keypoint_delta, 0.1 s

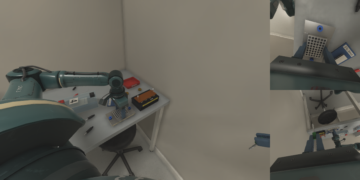R 341 267 136, -42 71 56, -81 -2 -59, 10. L -80 430 374, 1 100 0, -58 0 81, 55. Base. Head 36 37. Camera 457, 0 60 80, 100 0 0

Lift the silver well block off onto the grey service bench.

R500500500492500494508500506 L500500501491500512509500488 B500500500
